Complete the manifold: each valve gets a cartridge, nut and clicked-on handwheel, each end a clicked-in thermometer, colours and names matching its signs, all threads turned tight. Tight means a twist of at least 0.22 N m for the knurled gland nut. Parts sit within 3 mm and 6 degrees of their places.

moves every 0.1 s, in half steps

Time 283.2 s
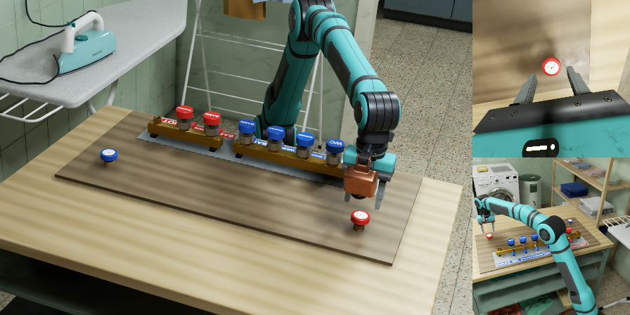C529 R586730622500600500593500464059

R499516503
R499532503
R499548503
R501548502
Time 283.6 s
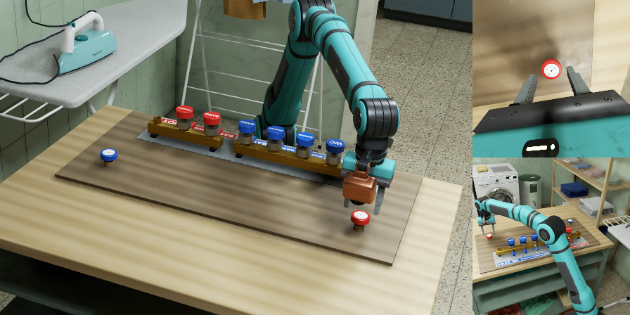C529 R586734622500600500593500464059

R499538503
R499524503
R499510503
hold
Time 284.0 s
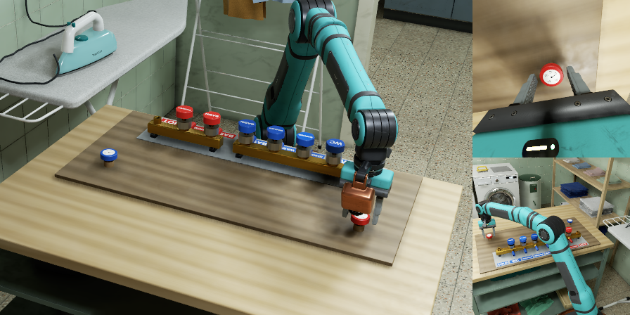C529 R586741622500600500593500463059

hold
R499496503500500500460
R499496503500500500460
R499496503500500500460
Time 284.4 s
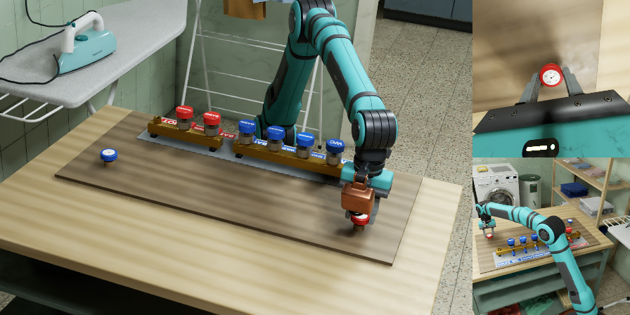C529 R586741622500600500593500463043

R501498502498500501490
R501496502498500501490
R501496502500500500490
hold
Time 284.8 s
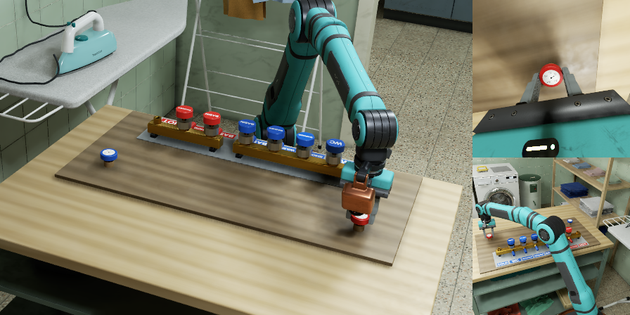C529 R586741622500600500593500463042

hold
hold
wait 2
R499470503
R496444506
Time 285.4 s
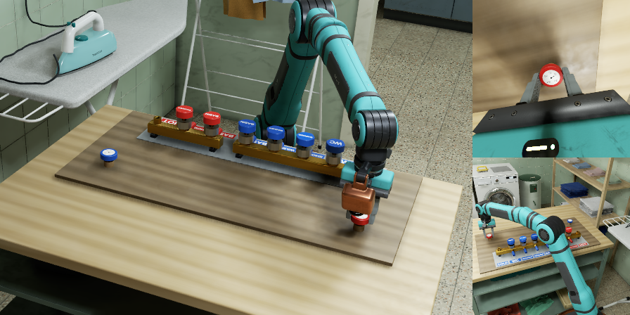C529 R586740622500600501593500463042

R483430517
R465434531
R437450553
R414462572
